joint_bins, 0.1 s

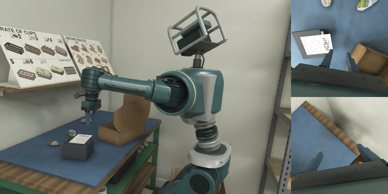R joints 109 80 -123 111 -125 58 67, 492 -445 144, 53 -22 -82, -39 -92 -1, 110. L joints 100 38 -108 89 -83 78 56, 518 191 152, 3 0 -100, 10 -99 0, 40. Torso joints 361. Base. Camera -264 990 518, 48 -85 -19, -86 -50 6

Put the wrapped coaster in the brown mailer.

128 128 128 128 128 128 128 254 128 128 128 128 128 128 128 93 128 128 128 139
